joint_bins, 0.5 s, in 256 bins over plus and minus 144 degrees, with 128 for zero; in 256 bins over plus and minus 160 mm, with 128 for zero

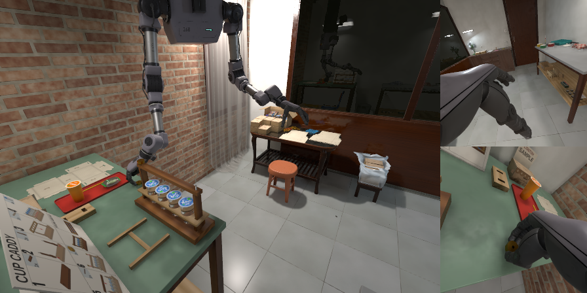R joints -2 7 34 -45 -45 132, 235 -440 818, 0 0 -100, -11 -99 0, 21, tips 15 28 124, 22 63 125, 5 65 125, -12 41 58, -27 38 54. L joints -14 10 88 -22 -22 69, 458 353 1050, 44 -22 -87, -75 -62 -23, 96, tips 15 12 123, 26 -105 124, 5 -106 125, -16 -106 122, -40 -102 103. Torso joints 783. Base. Camera 1192 -435 1380, -82 40 -40, 45 89 -3

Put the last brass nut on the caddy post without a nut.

119 129 155 136 117 111 18 128 128 128 128 128 128 128 128 128 128 129 127 128 128 128 128 128 128 128 128 128 255 128 128 128 128 128 128 128 128 128 128 128 128 128 128 128 128 128 128 128
